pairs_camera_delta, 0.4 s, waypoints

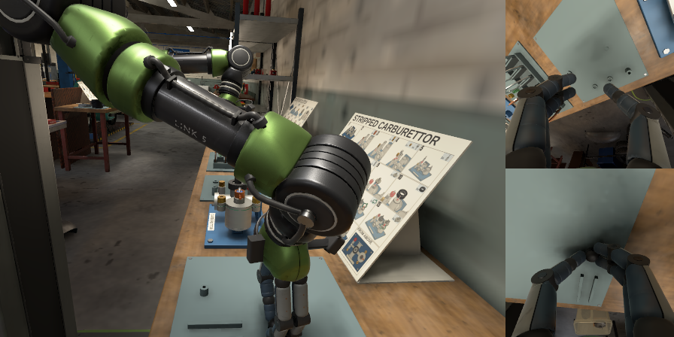R 31 209 408, -6 96 28, 34 29 -90, 12, tips 0 -14 145, 12 14 146, -12 15 147. L -61 -75 893, 8 88 46, -58 42 -70, 40, tips 0 29 146, 12 -28 146, -12 -28 146. Base. Camera 331, 6 -96 -28

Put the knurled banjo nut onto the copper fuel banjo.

R: position x=+0 y=-8 z=-3 grip=-12 thumb thumb_x=+0 thumb_y=+8 thumb_z=-4 index index_x=+0 index_y=-5 index_z=-2 middle middle_x=+0 middle_y=-6 middle_z=-3 | L: position x=+0 y=+0 z=+0 rotation rx=+0.0 ry=+0.0 rz=-0.1 grip=+1 thumb thumb_x=+0 thumb_y=+0 thumb_z=+0 index index_x=+0 index_y=+0 index_z=+0 middle middle_x=+0 middle_y=+0 middle_z=+0 | base forward=+0 left=+0 turn_left=+0.0
